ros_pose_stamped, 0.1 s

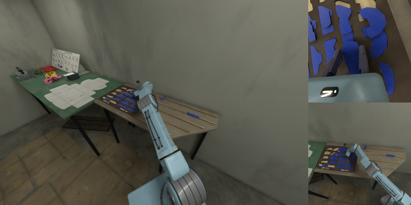R 880 -83 54, 69 34 -64, 43 -90 -1, 45. Head -26 38. Camera 18 147 620, 71 -35 -62, -44 -90 0
pose: {position: {x: 0.8801, y: -0.0831, z: 0.0539}, orientation: {x: -0.882, y: -0.197, z: -0.415, w: 0.100}}
gripper: {position: 0.0452}
head: {pan: -0.455, tilt: 0.663}

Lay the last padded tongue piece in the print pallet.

pose: {position: {x: 0.8832, y: -0.0835, z: 0.0519}, orientation: {x: -0.882, y: -0.198, z: -0.417, w: 0.099}}
gripper: {position: 0.0423}
